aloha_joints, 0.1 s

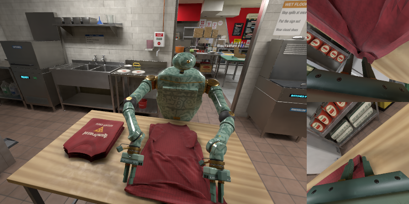R joints 89 22 -89 52 -145 48 63, 804 -210 843, 74 0 -67, -29 -90 -33, 26. L joints 81 16 -67 48 50 -56 -101, 808 190 842, 74 0 -68, -28 91 -30, 26. Torso joints 231. Base. Camera 1206 -23 1467, -89 -16 -43, -18 98 2
[1.418, 0.282, -1.172, 0.842, 0.876, -0.975, -1.755, 0.24, 1.561, 0.383, -1.549, 0.914, -2.538, 0.840, 1.101, 0.24, 0.231, 0.000, 0.000, 0.000]

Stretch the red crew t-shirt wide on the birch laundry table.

[1.416, 0.291, -1.174, 0.851, 0.873, -0.968, -1.764, 0.33, 1.560, 0.383, -1.547, 0.908, -2.532, 0.837, 1.093, 0.33, 0.231, 0.000, 0.000, 0.000]
